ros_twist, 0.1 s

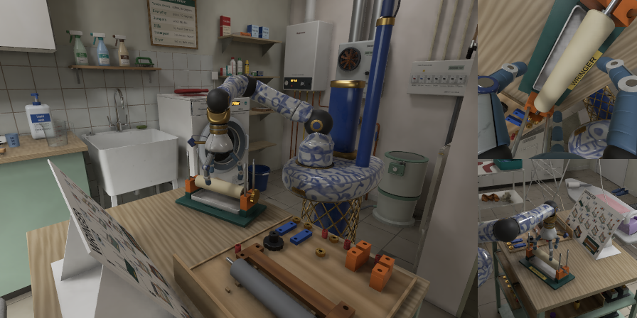R 492 -111 125, 1 0 -100, -97 -23 -1, 115, tips 0 -56 147, 60 35 147, -61 35 147. Base. Camera 1005 517 444, -66 -69 -30, -72 69 1

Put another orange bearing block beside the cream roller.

twist: {linear: {x: -0.017, y: 0.025, z: 0.240}, angular: {x: 0.00, y: -0.01, z: -0.04}}
gripper: {position: 0.102}
thumb: {thumb_x: 0.000, thumb_y: 0.000, thumb_z: 0.000}
index: {index_x: -0.032, index_y: -0.019, index_z: 0.002}
middle: {middle_x: 0.029, middle_y: -0.015, middle_z: 0.002}
cmd_vel: {linear: {x: 0.000, y: 0.000}, angular: {z: 0.00}}
